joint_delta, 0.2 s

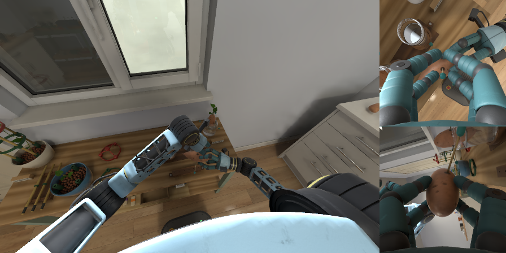R joints -23 28 -6 92 131 -59 75, 372 -152 181, 47 88 0, -20 11 -97, 27, tips 19 -21 130, 19 22 130, -19 21 130, -19 -19 130. L joints 38 -2 -61 100 30 -94 105, 390 -144 273, 22 -35 -91, -85 -53 0, 2, tips 19 9 131, 19 -9 131, -19 -13 131, -19 16 131. Torso joints 832. Base. Camera 126 -22 766, 60 -17 -78, -27 -96 0

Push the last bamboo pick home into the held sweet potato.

R500500500500500500500485t498517494i505471487m505472487r505526488 L503499503505502493502498t500495500i500505500m500504500r500502500
